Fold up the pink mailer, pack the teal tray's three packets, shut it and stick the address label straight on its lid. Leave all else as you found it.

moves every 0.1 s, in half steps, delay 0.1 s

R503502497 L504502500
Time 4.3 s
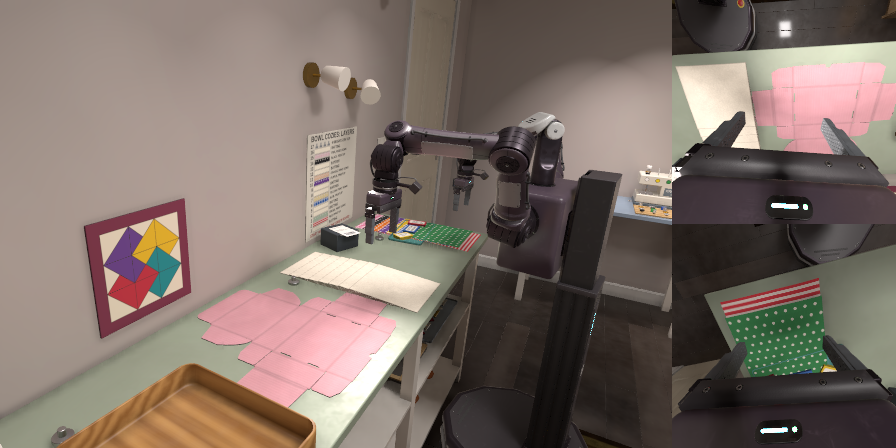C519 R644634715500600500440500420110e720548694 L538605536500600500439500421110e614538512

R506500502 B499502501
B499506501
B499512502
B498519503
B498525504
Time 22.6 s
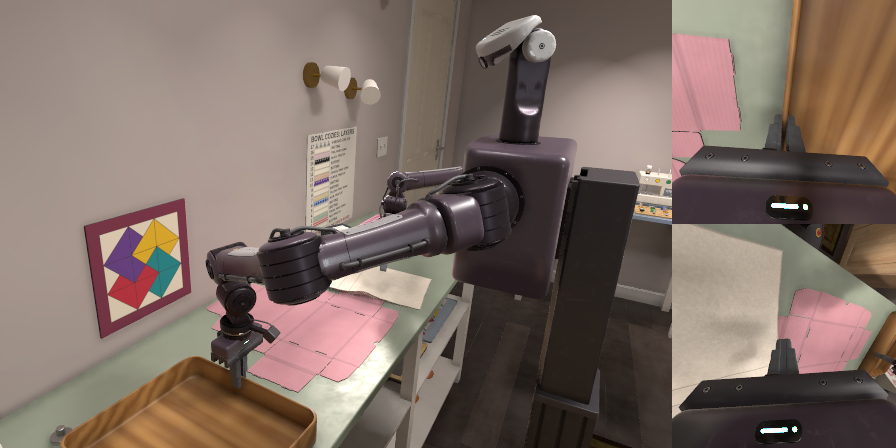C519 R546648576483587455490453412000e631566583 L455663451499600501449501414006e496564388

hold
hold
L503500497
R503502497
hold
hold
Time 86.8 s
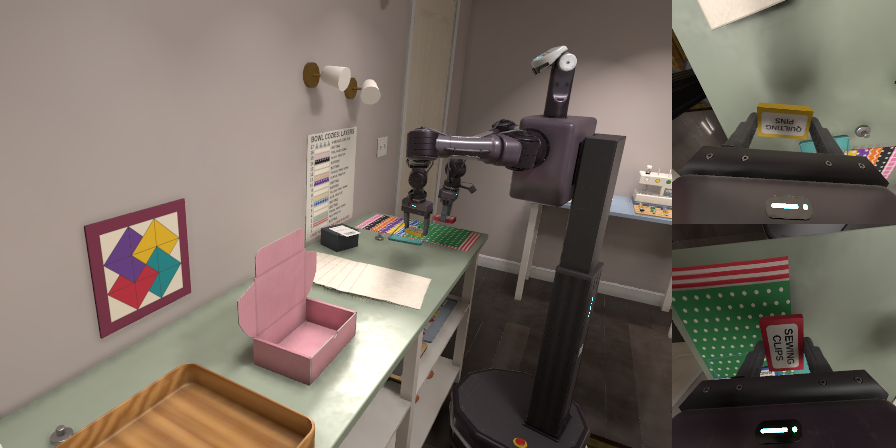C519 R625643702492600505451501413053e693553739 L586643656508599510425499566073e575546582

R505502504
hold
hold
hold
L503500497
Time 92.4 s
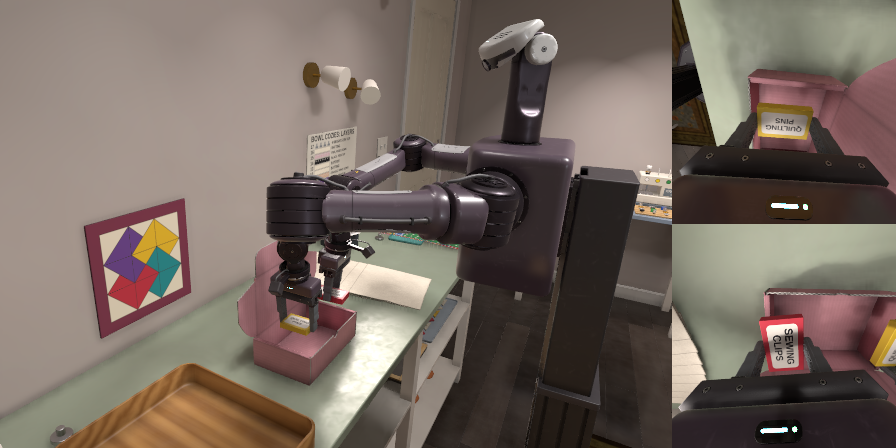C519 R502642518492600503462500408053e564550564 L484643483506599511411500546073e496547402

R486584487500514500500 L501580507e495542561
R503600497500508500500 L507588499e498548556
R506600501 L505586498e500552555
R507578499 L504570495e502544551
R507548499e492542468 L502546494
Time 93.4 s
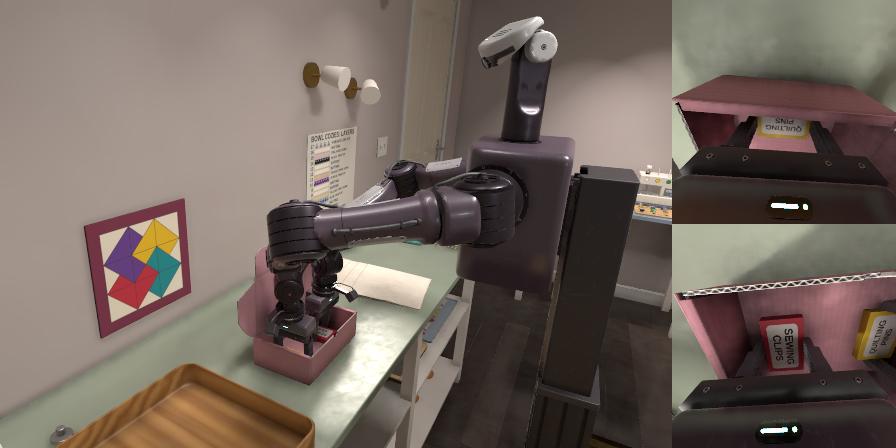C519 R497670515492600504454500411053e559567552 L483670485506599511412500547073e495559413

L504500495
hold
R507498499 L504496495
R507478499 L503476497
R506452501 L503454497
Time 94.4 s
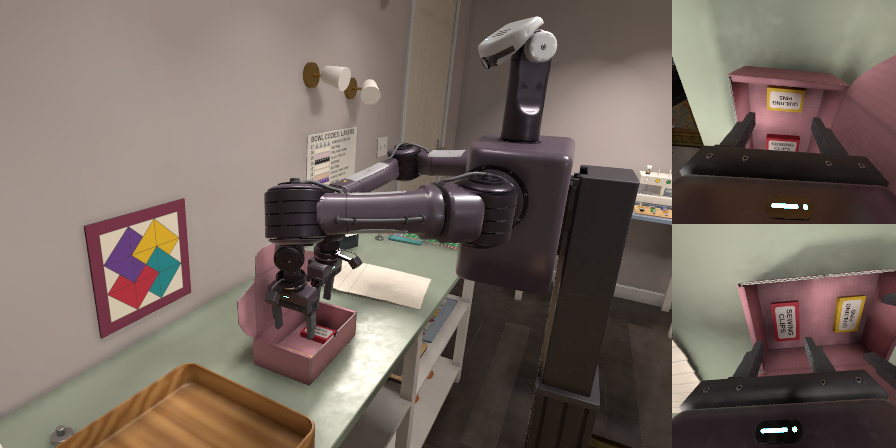C519 R498644517492600504454500411058e560555558 L483647484506599511412500547081e495549407

R567476592500500500540 L496468424
R575496604500500500540 L495486411
R576500607501500498540 L495494406
R574502606501500498540 L494496404
R571502607501500498540 L494498408
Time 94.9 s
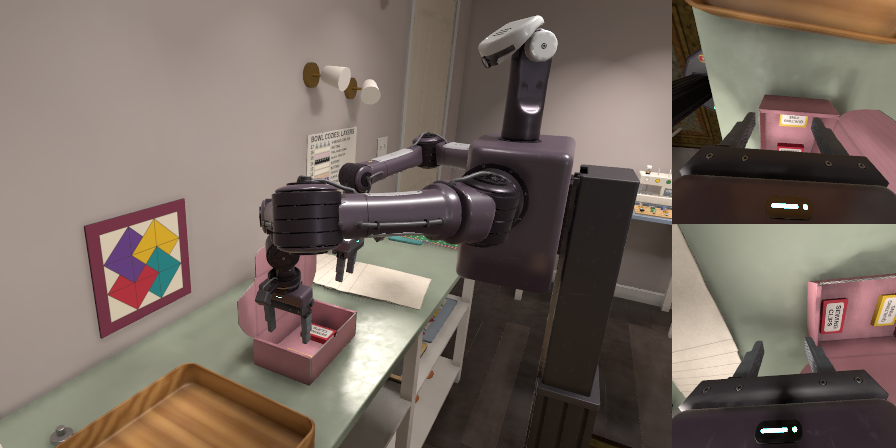C519 R516638543492600504454499411062e581550579 L481640463506599511412500547081e501545388

R563502610500500500540 L498500445
R555504615e553466519 L502500481e486502527
R545508622501500498500e535466511 Le480500537
R535506624e524494506
R537510621501498498500e512506503
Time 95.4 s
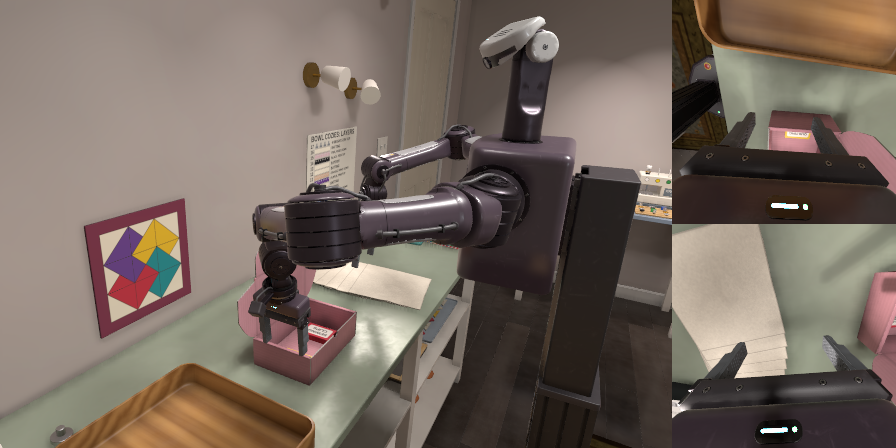C519 R529638572492600504454499411109e606545589 L480639454506599511412500547081e506545378

R537508621e502504501
R537506621e486506498
R537506621e475506498 L502502494
R536506618500498500500e460508498
R538508619e442512492
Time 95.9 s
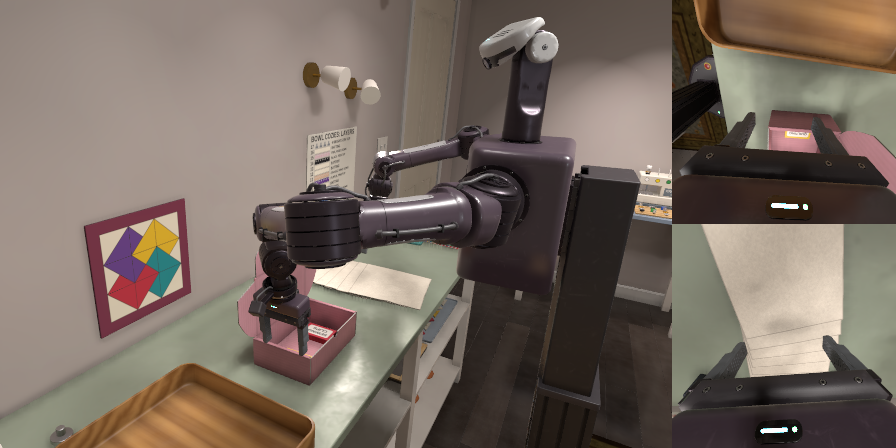C519 R538641607492600503455499411109e618546591 L480639454506599511412500547081e506545378

R539510617e425510491
R537510614
R530534587501498498500
R524560554499496497500
R515544522
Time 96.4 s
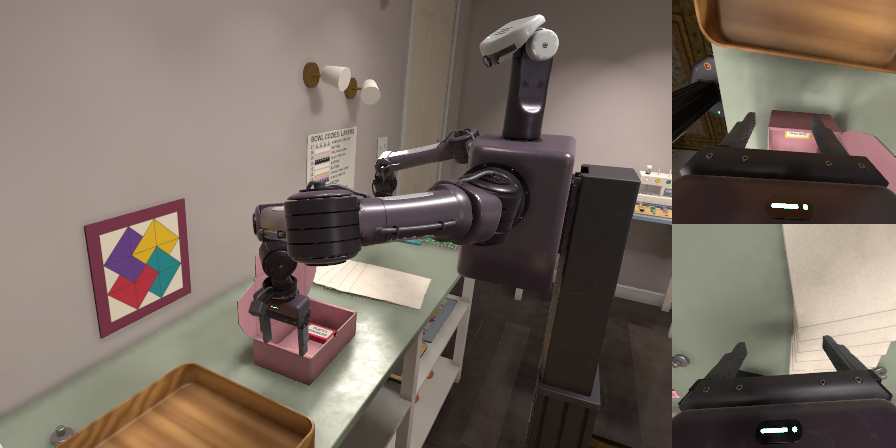C519 R547647641493600502457499410109e612548591 L480639454506599511412500547081e506545378

R509516493
R509504475498498499500
hold
hold
R501512463
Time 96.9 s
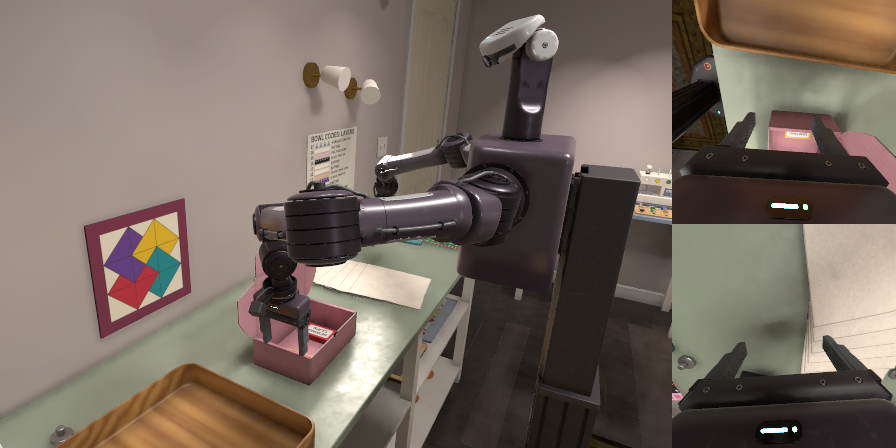C519 R548650646492600503455500410109e607552590 L480639454506599511412500547081e506545378

B499497500
B499490501
B500481501
B500473501
B499467500
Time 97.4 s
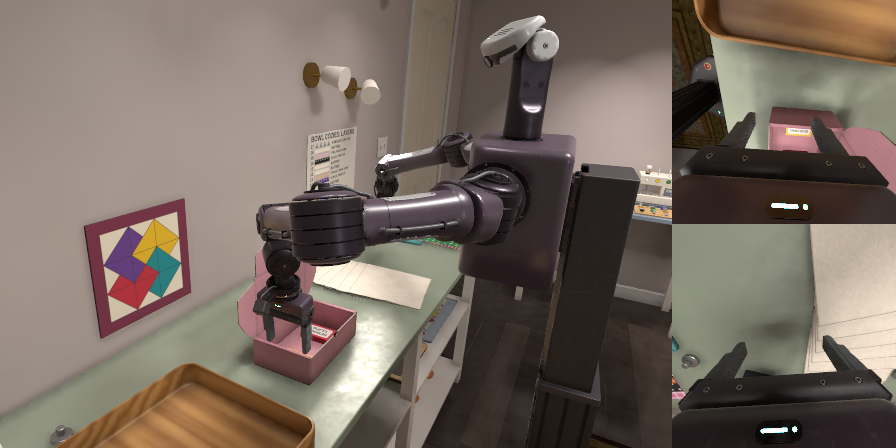C519 R550649650492600504456500410109e609552593 L483640458506599511412500547081e508545381

B499461501
B499455501
R505508467 B499450501
B498447501
B498444502
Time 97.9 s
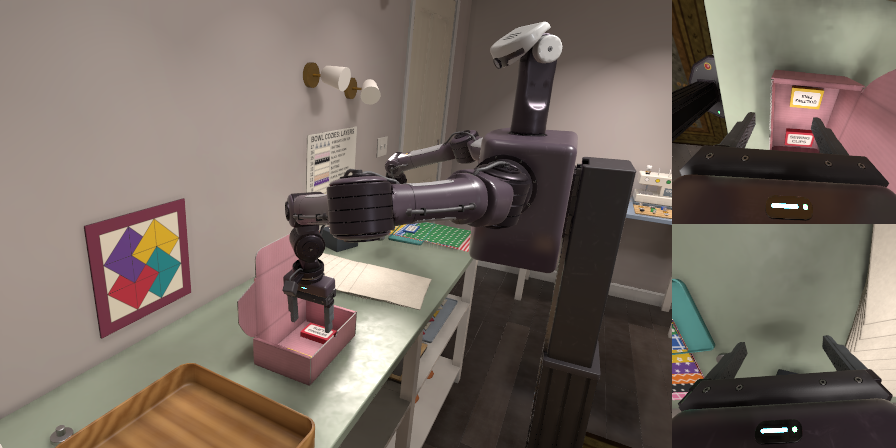C519 R561650671492600503456500410109e619552613 L495640479506599511411500546081e519545401

B498441502
B499439501
B499439501
R506506472 B498439501
B498441501
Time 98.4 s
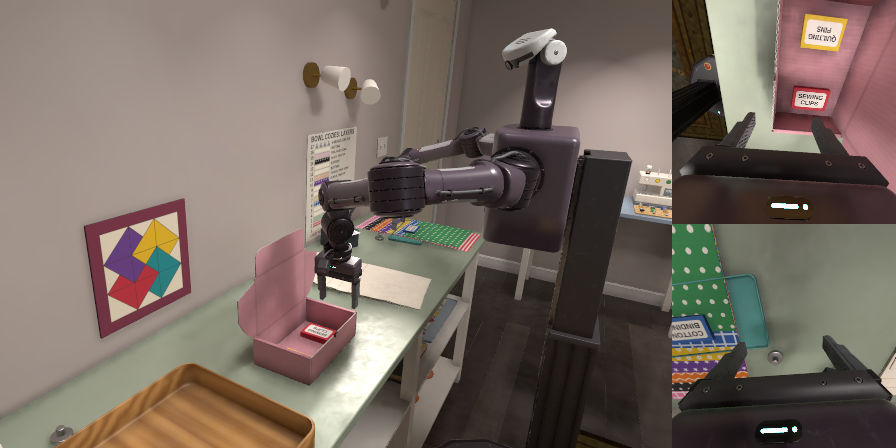C519 R576651700492600503457499410109e634552642 L511639508506599511411500546081e536545429

B498443501
B499447501
R503508462 B499451501
B499456501
R501508463 B498461501
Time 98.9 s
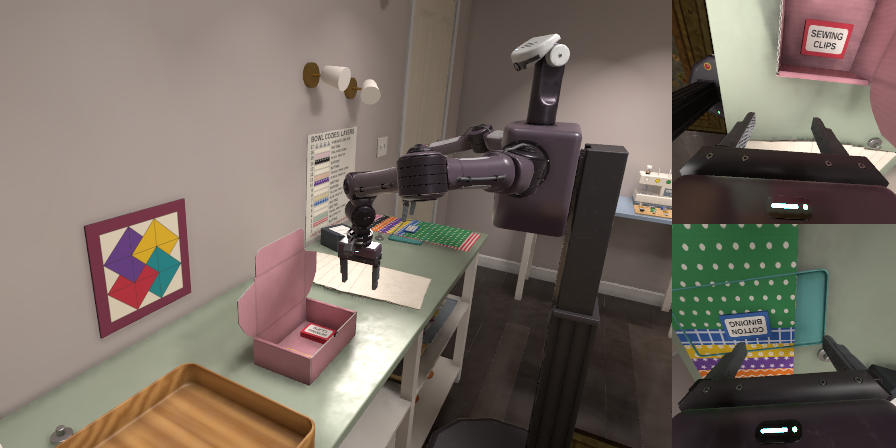C519 R590650727492600503457499410109e649552669 L526639534506599511411500545081e551545456

B498467501
B499474501
R503508462 B499482501
R502508460 B499489500
hold
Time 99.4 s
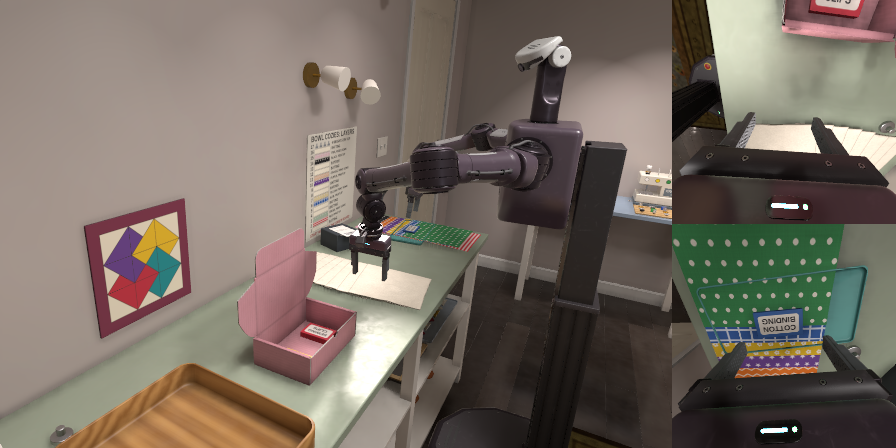C519 R597650740492600503457499410109e656552684 L533639546505599511411500545081e559545470

hold
R503510462494494498500
hold
R506510470
R509508474
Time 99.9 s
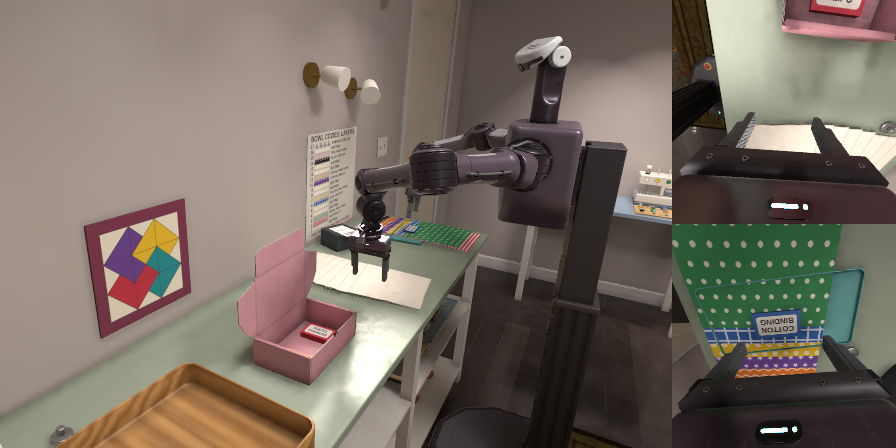C519 R596650738492600502458499409109e656552684 L533640546506599511411500545081e560545471

R509506475
R507504475498498499500
hold
hold
R513536475 L503500497
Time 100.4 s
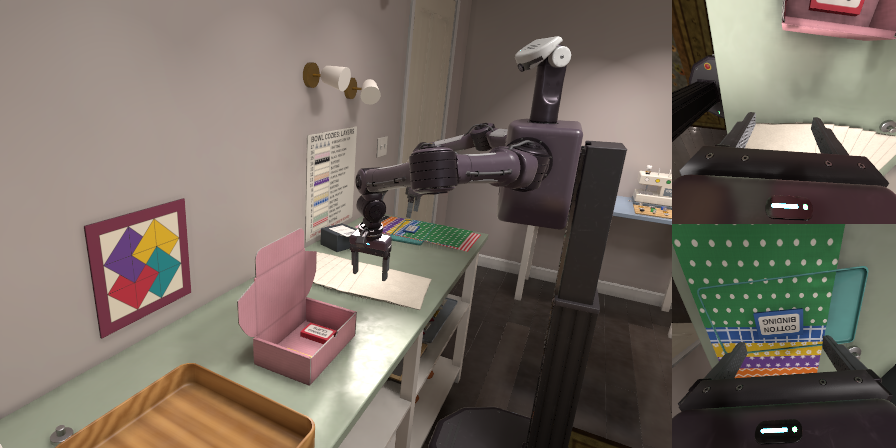C519 R597650739492600503457499410109e656552684 L533639547506599511411500545081e560545471

R520568480497498497500
R521580483497500497500e405576457
R517568490499502497500e408572451
R515546491e420564454
R516528489503502499500e439556460
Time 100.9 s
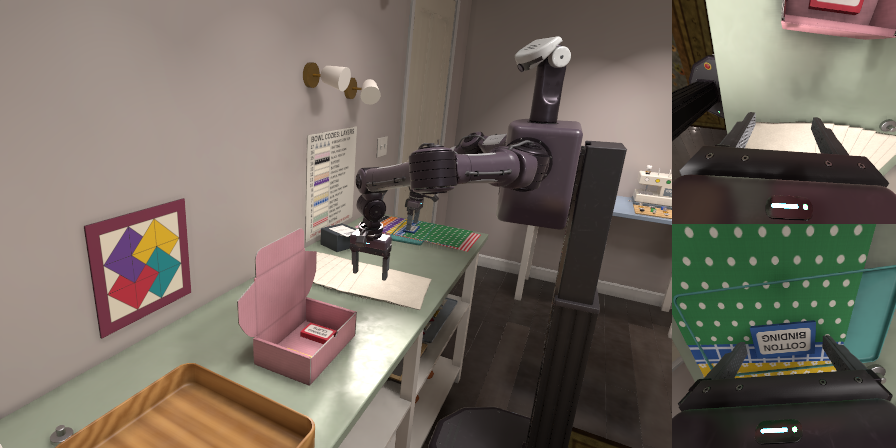C519 R598667741494600502457499410109e648561681 L533639547506599511411500545081e560545471

R519514486e453548467
Re463542471
hold
R521498483500502500482
R521498483
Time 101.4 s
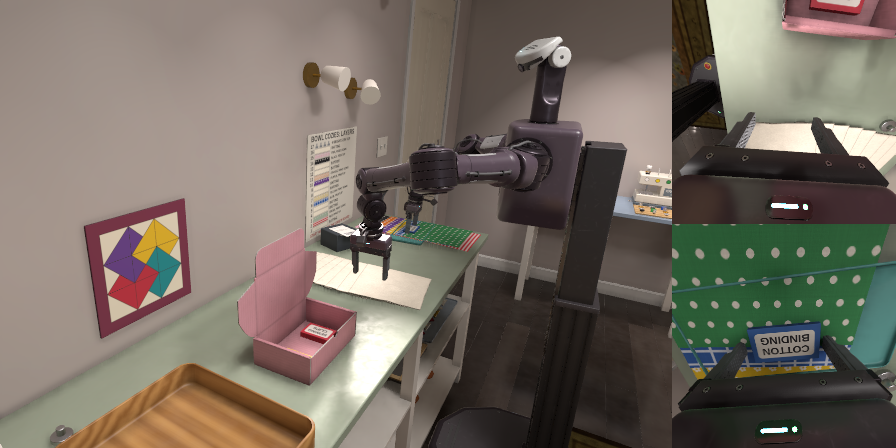C519 R597670742494600502457499410109e644563679 L533639547506599511411500545081e560545471

hold
hold
hold
hold
R520494485
R521480483e468528478
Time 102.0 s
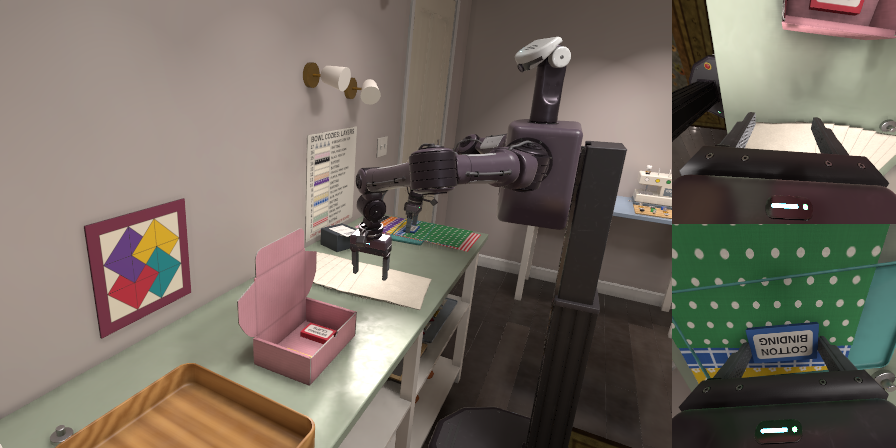C519 R597670742494600502457499410093e644563679 L533639547506599511411500545081e560545471

R518462478e474514484
R519442471498500499500e482496492 L502502494
R517430466e483486495
R513454464496498498500
hold
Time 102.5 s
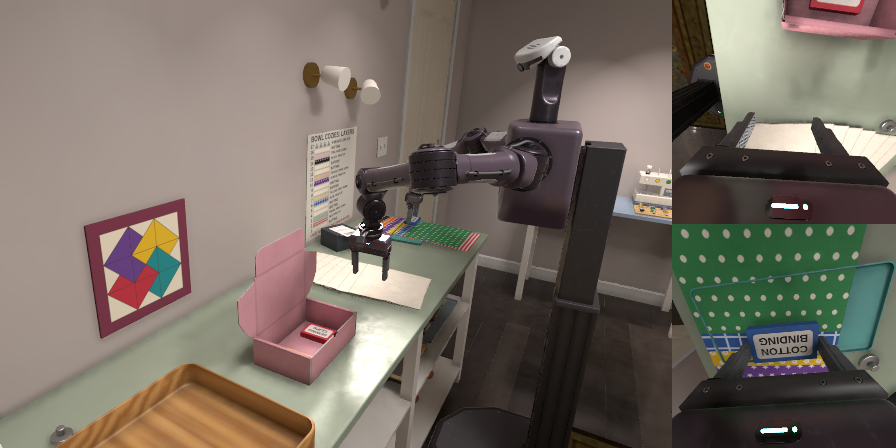C519 R598657743493600504456500410093e651555683 L533639547506599511411500545081e560545471

hold
hold
R510506467
hold
R510482463496492498500
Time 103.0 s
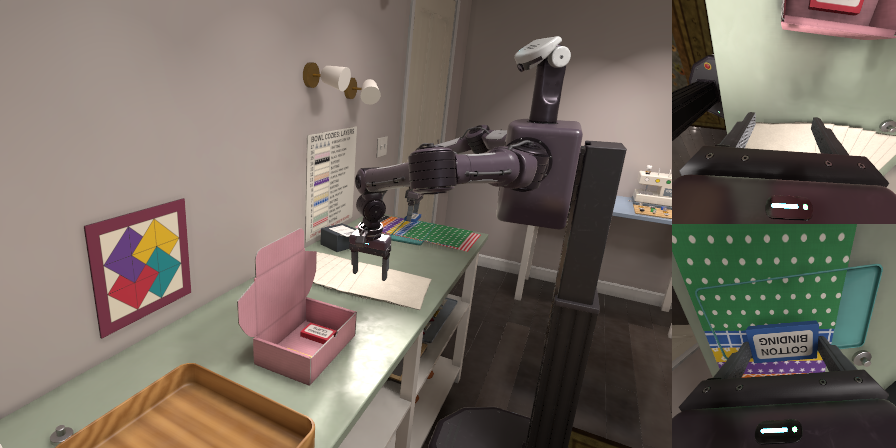C519 R597655741494600503457500410093e652554683 L533639547506599511411500545081e560545471

R503440453498486499500
R494428434498478499500
R487454405499470497500
R476482380499466497500
R472498374499464497500
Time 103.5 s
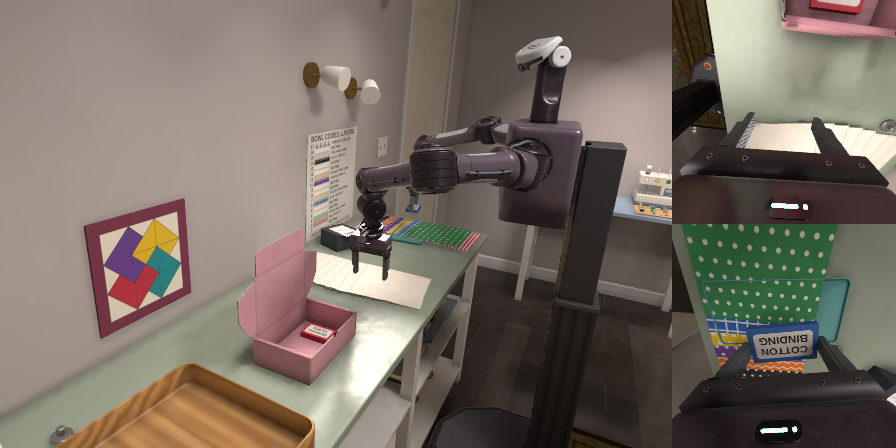C519 R595642732493600503470501405093e662545686 L533639547506599511411500545081e560545471

R472502379501464498500
R472502383500464500500
R472502383498464499500
R471502385498466499500e433500488
R472500383500466500500e429498487
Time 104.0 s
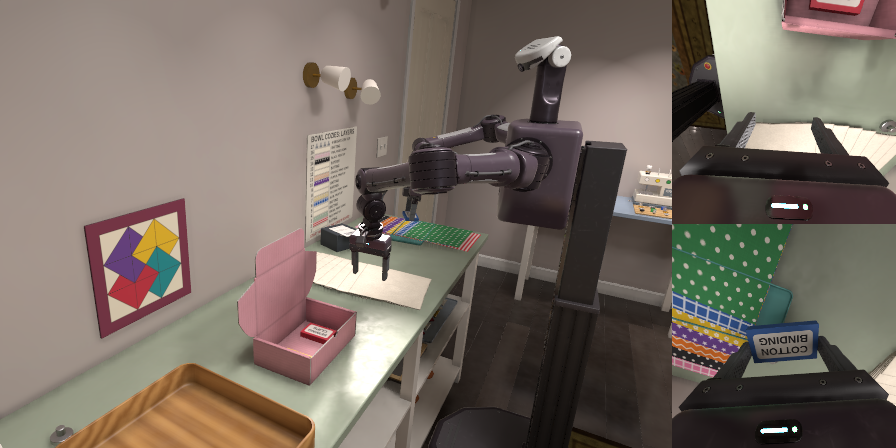C519 R586641699493600501504501400093e664544686 L533639547506599511411500545081e560545471

R471500385500466500500e425500483
R472502383498466499500e417500479
R472500383500464500500
R472500383500464500500
R474504384501466498500
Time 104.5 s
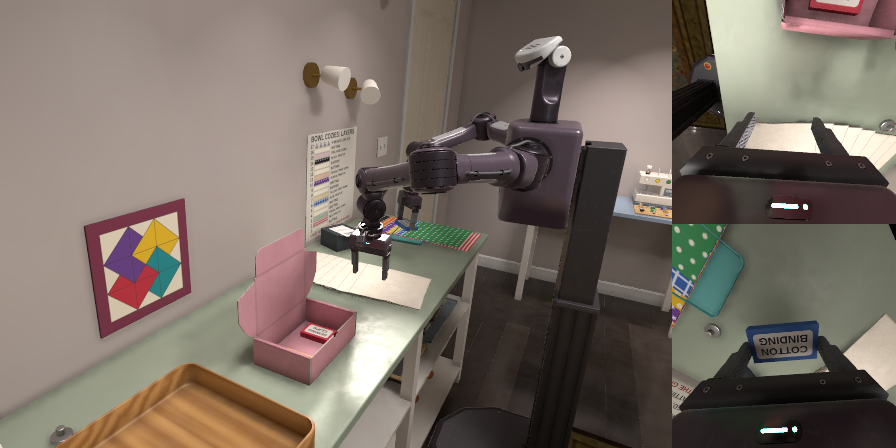C519 R577641667493600498537501407093e652542683 L533639547506599511411500545081e560544471

R472500383500466500500
R472500383500464500500e406502450
R472502383500464500500e407504444
R471500385500466500500e408508436
R471500385500466500500e411510429
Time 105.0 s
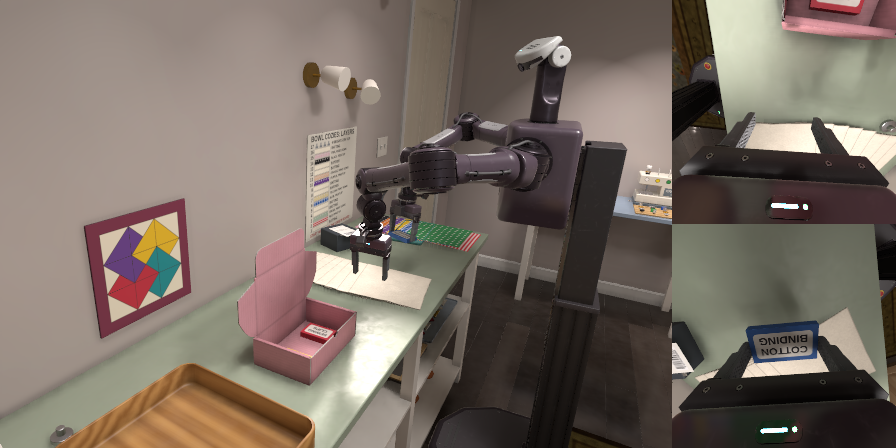C519 R569642636494600497566501425093e633542674 L533639547506599511411500545081e560545471

R471502385500466500500e417510425
R480502411500474500500
R493500456500488500500
hold
hold
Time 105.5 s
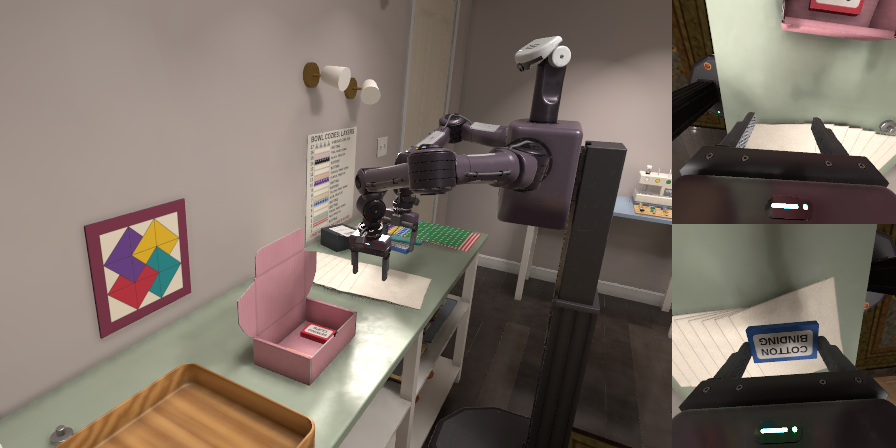C519 R562642611495600496583501444093e617542660 L533639547506599511411500545081e560544472

hold
B500502500
B501507501
B501514502
B501522504
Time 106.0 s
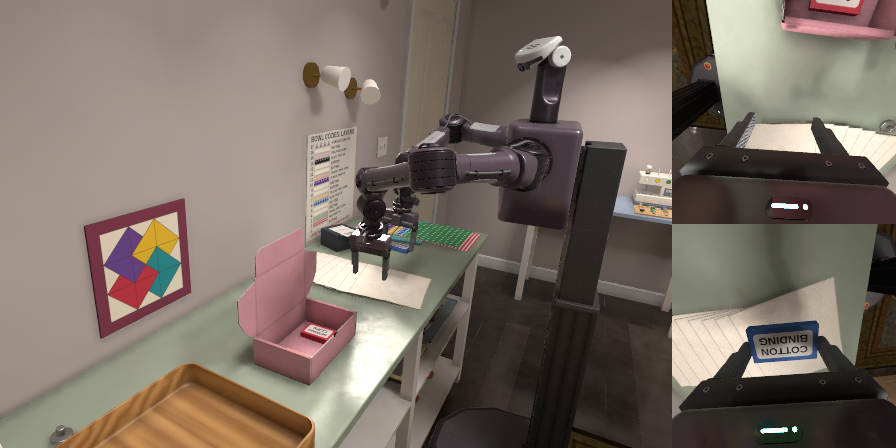C519 R562642611495600495583501444093e617542659 L533639546505599511411500545081e559545470

B501530505
B502537506
B503542507
B503546508
B504550508
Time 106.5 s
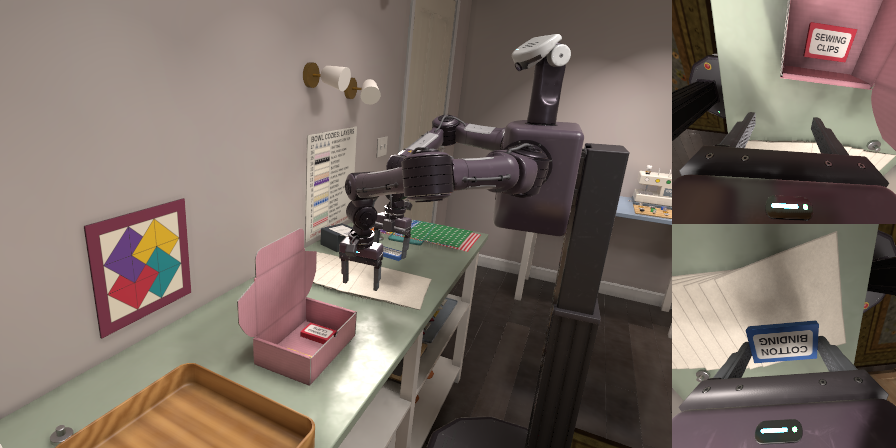C519 R553642596495600495584501446093e605542643 L525639530505599511410500543081e552545453

B504554509
B504557510
B504558510
R501500494 B504559510
B503558510
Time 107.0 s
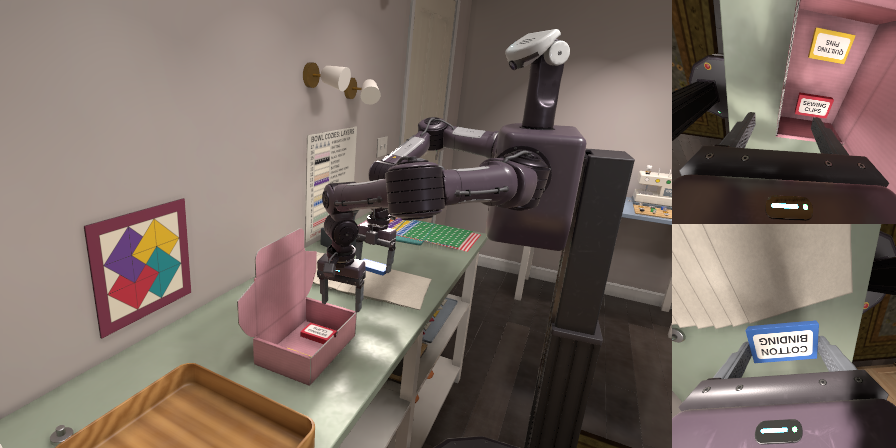C519 R535642563495600495586501449093e587542614 L510639497505599511408500540081e540545423

B503557510
B504554509
B504551508
B503546508
B502541507
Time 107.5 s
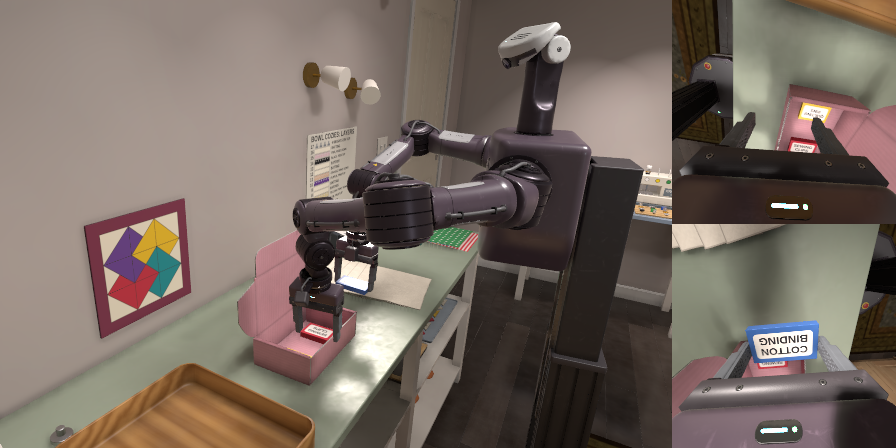C519 R519642531496600495588501452093e569542584 L496639464505599512407500537081e529545392

B502535506
B502530505
B502523504
B501515502
B500507501
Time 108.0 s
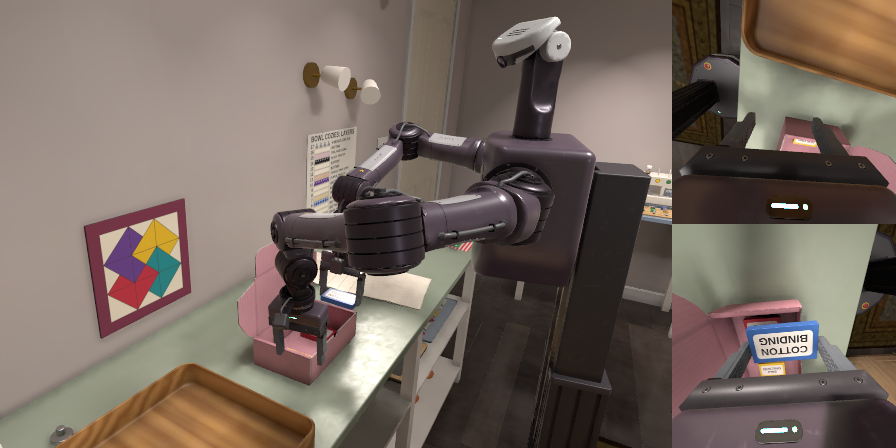C519 R510642512496600495589501454093e559542566 L489639444504599512406500535081e524545373

hold
hold
hold
hold
hold
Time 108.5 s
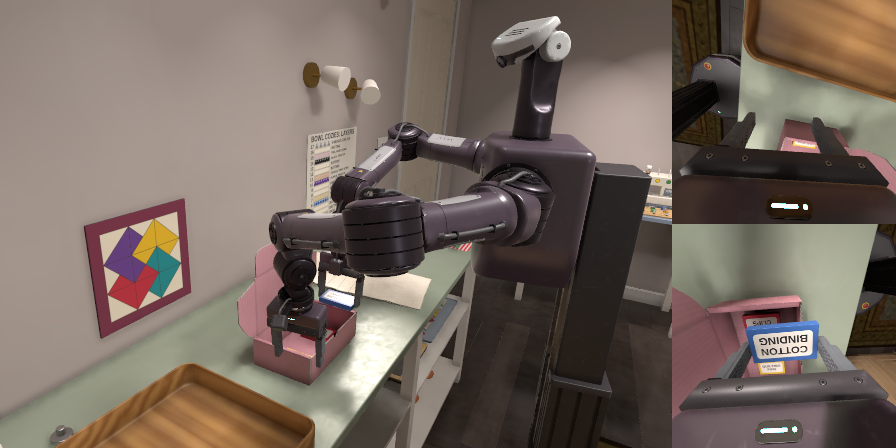C519 R510642511496600495589501454093e558542565 L489639443504599511406500534081e523545371

hold
hold
hold
hold
R498500495 L503500497
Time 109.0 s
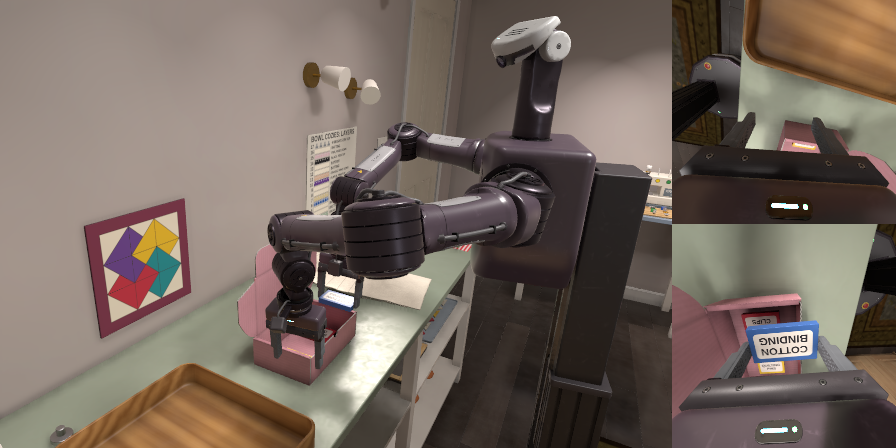C519 R509642510496600495589501454093e558542564 L488639442504599512406500534081e523545371

R467496477
R434494456
R421504446498502499500
R428520451
R458554471 L503502497
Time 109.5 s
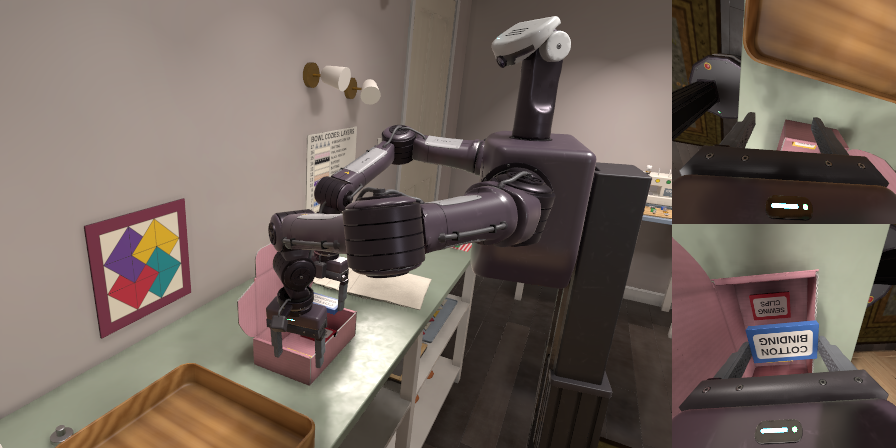C519 R497642503496600494589501454093e552544553 L488639442504599512406500534081e523545371

R488584488500500500500
R504600500e487566451
R508596501
R507572499
R507548499
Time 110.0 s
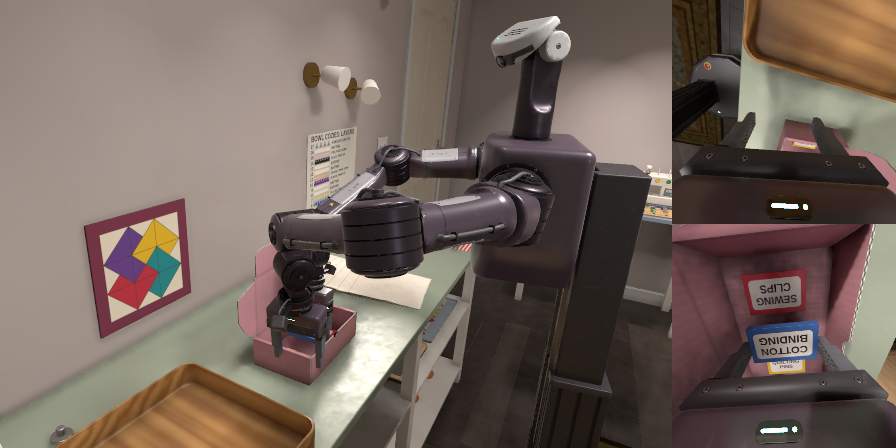C519 R491663500497600494588500453093e548556542 L489639443504599511406500534081e523544371

R507526499
R507514499500500500508
hold
R507502499
hold
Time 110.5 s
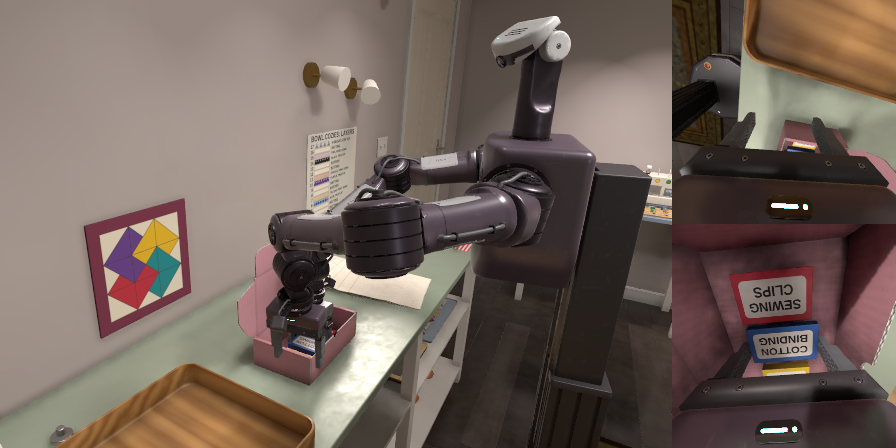C519 R490670499496600494589500454098e548561540 L488639443504599512406500534081e523545371

R507496499
R507476499
R505450498 L502498496500506500460
R505418498 L495486502499534502460
R509394500 L486472507499566502460
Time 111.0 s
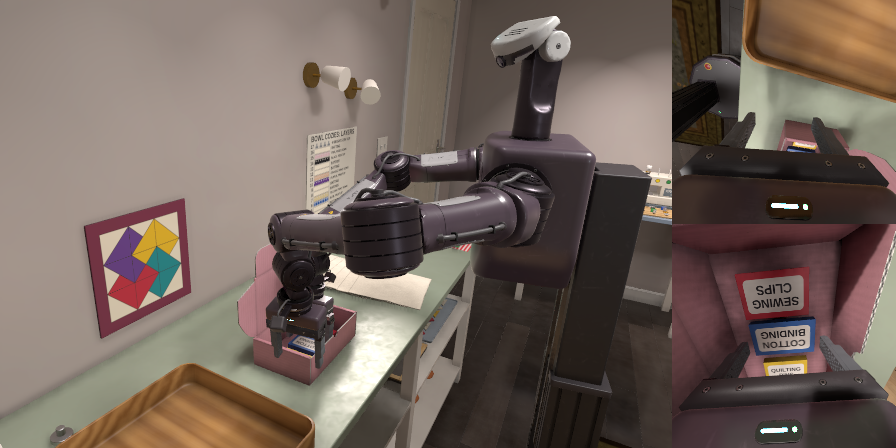C519 R490664499496600493589500454101e548558542 L488639443505599511407500536081e523544371

R523386497e504440517 L483466510497578501500
R537394496501494498460e507440518 L482466512497580503500
R544416504503462499460e512444518 L482466512498582504464
R546436514503426499460 L481466509498582504500e467470571
R550448522503410497500 L481466509498580504500e470466574
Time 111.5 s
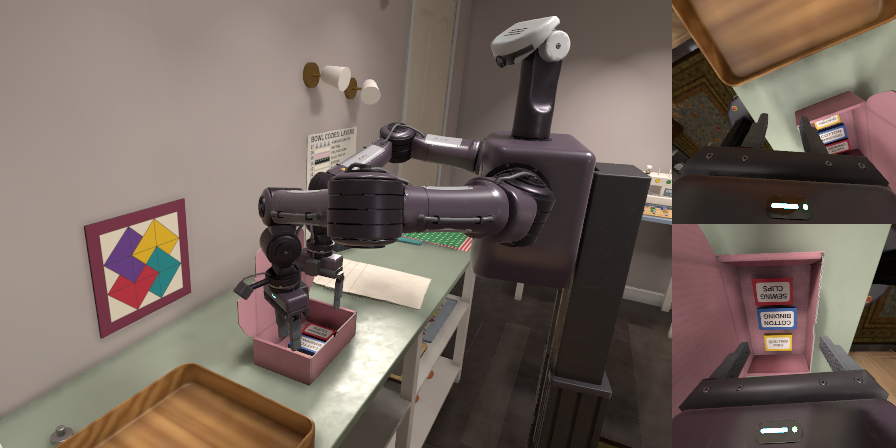C519 R496636500497600494594501465101e552539551 L483630446508600505453500588041e518538380

R550454526503406497460 L479466513499580502500e472470575
R547460531503404499460 L477470512499580502500e474476574
R544462534502404501469 L477472514501580503500e478474576
R541464542503404499500 L476474516501582503500
R533466549503404499500 L475474517501582503500
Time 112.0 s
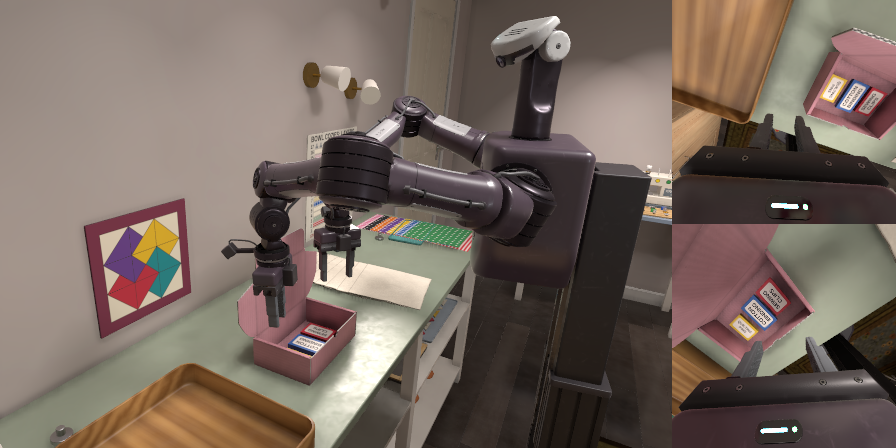C519 R509623509501600496585501552061e560523558 L476621451507600498529500596031e515529390

R524470556502404501500 L474476519503580503500
R513476560502406501500 L473482521503580503500
R503482563502406501500 L473486521503580503500
R494486563501404503500e509494508 L474488524502580501500e487486584
R481488559499402502500e497516512 L475492526503582499500
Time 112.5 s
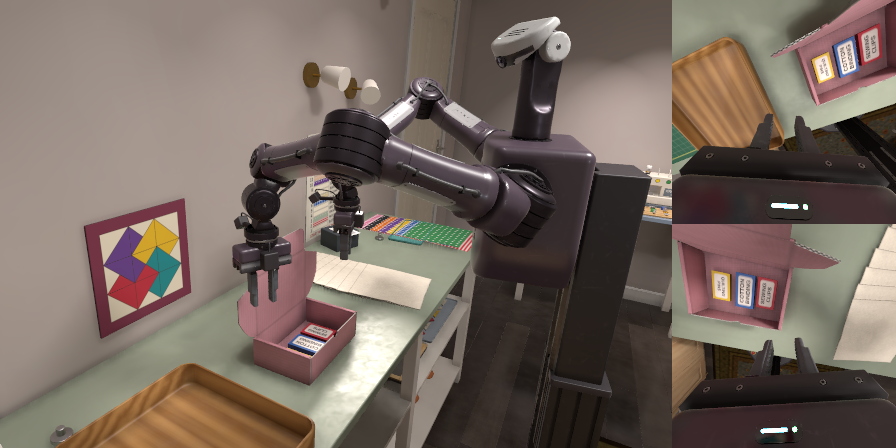C519 R513615524502600499520500598030e570511564 L469615457502600497584500555031e514522400

R468494554499404502500e482530505 L476494531504582500500
R455500544499404502500e468538493 L476500531504580500500e486516583
R444502534501406503500e457536479 L478504530502576501500e484524587
R435506529502422501500e445542465 L476508535503562499500e486532603
R434508526500444500500e440548457 L474510541501544498500e486544612
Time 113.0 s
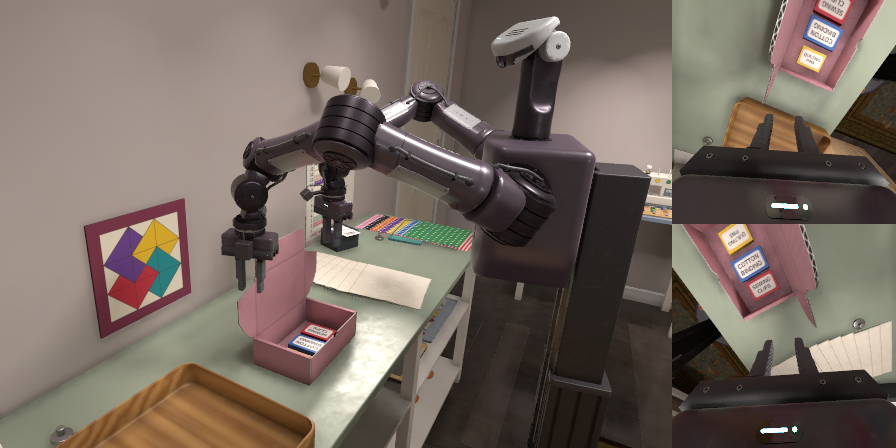C519 R502613540500600500428500569030e570514567 L460613468500600499596500473031e513519412

R461506516498470499500e452542466 L486510527500522500500
R489504504500488500500e467532477 L501506507500508500500
R506502496 L508502492
hold
hold
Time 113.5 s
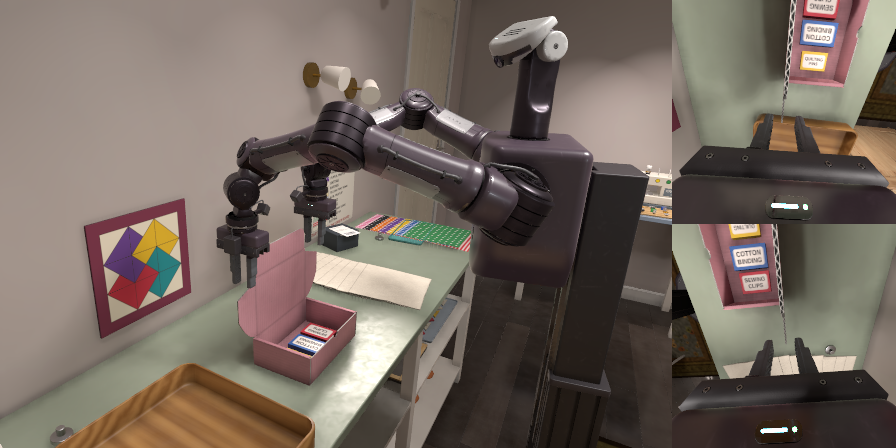C519 R492614545500600500411500546030e565519564 L455614476500600500588500453031e512522421

hold
R501528498 L505532489499498497500
R502550496 L505554489
R502558496 L505562489
R502552496501500498470 L505556489500498500469
